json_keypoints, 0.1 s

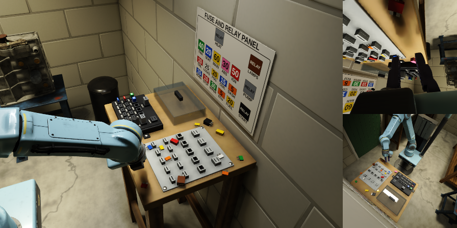R 544 -54 913, 28 39 -88, -95 21 -21, 26. Base. Camera 425 -567 1509, 31 71 -63, 92 -40 0
{"arm": {"points": [510.1, -100.8, 1018.1, 565.8, -58.8, 917.8, 522.2, -49.3, 908.0]}, "base": [0.0, 0.0, 0.000]}

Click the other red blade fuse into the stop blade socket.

{"arm": {"points": [502.2, -160.2, 999.0, 566.4, -108.2, 909.0, 525.9, -88.0, 903.4]}, "base": [0.1, 0.0, 0.000]}
